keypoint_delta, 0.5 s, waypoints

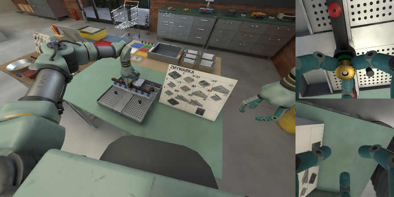R 450 366 225, 0 100 0, -66 0 -75, 48, tips 0 -32 147, 28 16 147, -28 16 147. L -132 490 540, 0 100 0, -9 0 -100, 20, tips 0 19 132, 14 -10 131, -17 -5 132. Base. Camera 652, 0 78 63, 100 0 0

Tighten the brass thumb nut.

R500500500503500504497500497t500500500i500500500m499499500 L501499500499501494500501503t500504500i503498500m498498500 B500500500
